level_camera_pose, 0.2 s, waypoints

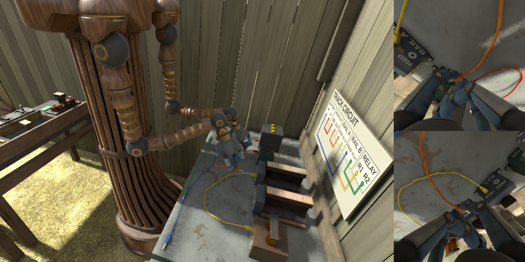R 229 724 750, 38 91 -18, 83 -42 -37, 0, tips 0 35 115, 14 0 179, 0 -7 140, -14 0 179. L 335 786 968, 42 91 -8, -89 42 18, 0, tips 0 -35 114, 14 0 179, 0 7 140, -15 0 179. Base. Camera 860, 2 55 83, 100 -4 0
R557681438538591482583458463000t500500500i500500500m500500500r500500500 L584697492542591492411542518000t500500500i500500500m500500500r500500500 B500500500

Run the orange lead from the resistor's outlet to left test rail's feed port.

R560681440540591486586458471000t500499506i488500494m500493489r511500494 L585699492541591488413542526000t500501505i489500494m500508487r511500495
